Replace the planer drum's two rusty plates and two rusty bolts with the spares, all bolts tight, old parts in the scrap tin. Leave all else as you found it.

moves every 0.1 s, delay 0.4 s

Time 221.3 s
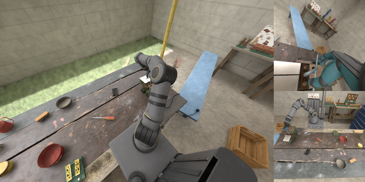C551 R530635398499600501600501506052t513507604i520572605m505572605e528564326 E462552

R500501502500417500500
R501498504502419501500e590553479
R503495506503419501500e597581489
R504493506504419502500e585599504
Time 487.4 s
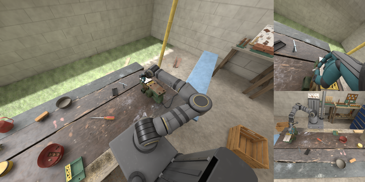C551 R511641392480598491482506598002t515527590i516547591m506536557e570592306 E462552

R523505512495483506500
R522506512495483506500t500504498i500497498
R521506511495484505500
R519506511496485505500
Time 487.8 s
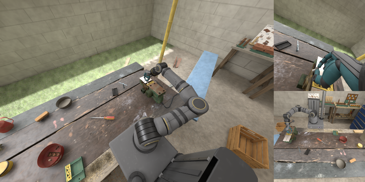C551 R518641395475595483465508593002t515527590i516547592m506536557e572600307 E462552

R516506509496487504500m500501499
R513508507497489503500
R509512505498492502500
R506515504
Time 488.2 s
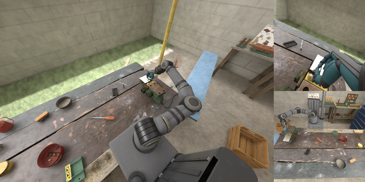C551 R525642398473593474449510585001t515528590i515547592m506536557e570606313 E462552

R503513502
Re498507503
hold
hold
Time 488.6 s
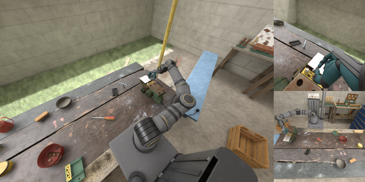C551 R529645400473591468439510579002t515528590i515547592m506537556e566609319 E462552

hold
hold
hold
hold
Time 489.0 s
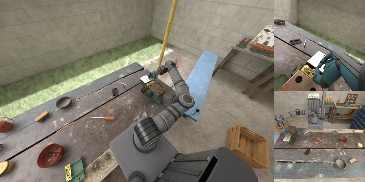C551 R530648401473591467438510578002t515528590i515547592m506537556e565610320 E462552

hold
R499501501503500498500
R499503501506499495500
R499505500510499492500
R499506500511499492500
R499507500508500494500
R500508500505500496500
R500507500
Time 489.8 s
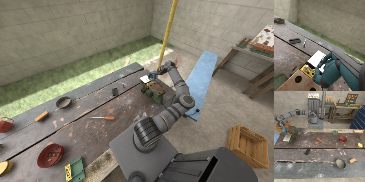C551 R530648401476592470438509578002t515528590i515547592m506537556e566610319 E462552

R500506499e501506498
R500504500
R501503501
R502502502
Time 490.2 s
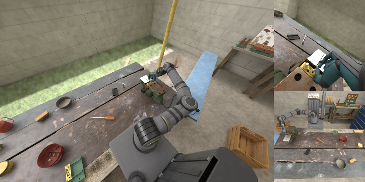C551 R530651401482596478438507579002t515528590i515547592m506537556e568610316 E462552

R501501502500500499500
R499500500505499494500
R497499499509498488500
R495498497514497483500
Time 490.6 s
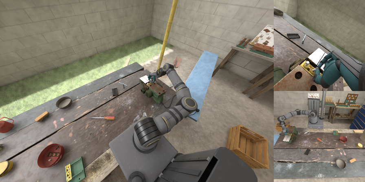C551 R531652401483596479438506579002t515528590i515547592m506537556e568612315 E462552

R495498496515497481500
R494499496516496480500e508485483
R494499496515497480500e506486486
R495499496512497485500e505488487
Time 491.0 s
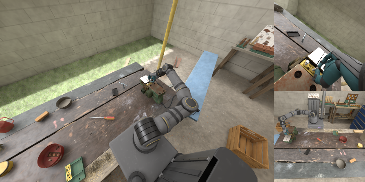C551 R531652401489598483438506578002t515528590i515547592m506537556e569611314 E462552

R497499495e503492492
hold
hold
hold
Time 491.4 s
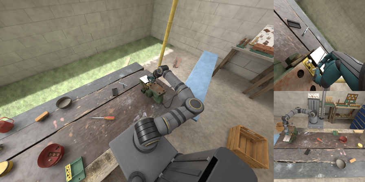C551 R530652401510600500437507577002t515528590i515547592m506537556e571606310 E462552

hold
hold
hold
R500501501
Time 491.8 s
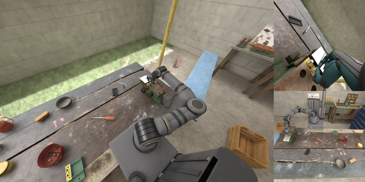C551 R530652400515599504436506577002t515528590i515547592m506537556e572604308 E462552

hold
hold
R499501500
hold
hold
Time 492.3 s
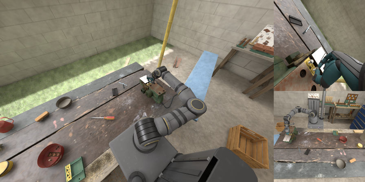C551 R530652400515599504436506577002t515528590i515547592m506537556e572604308 E462552

hold
Rt500503499i501496498
R499501500
hold
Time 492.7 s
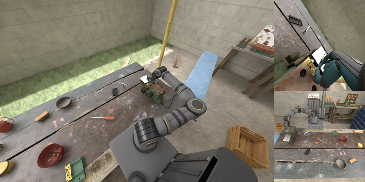C551 R530652400515599504436506577002t515528590i515547592m506537556e572604308 E462552

R499502500
hold
hold
R500501500501516498500
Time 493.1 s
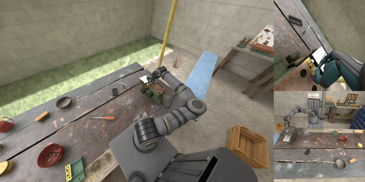C551 R530652400515599504436506577002t514528590i516547592m506537556e572604307 E462552

R500501501502530497500e497478500
R500500501502536496500
R499500501502534496500
R499500501502530496500
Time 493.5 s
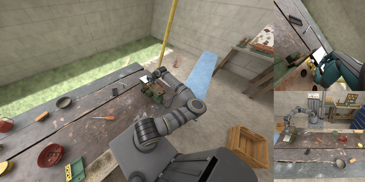C551 R530653400515599504436506577002t514528590i516547592m506537556e572604308 E462552

R499500501502528497500
R499500500503527497500e491489511
R499500500502527497500
R499500500502526497500
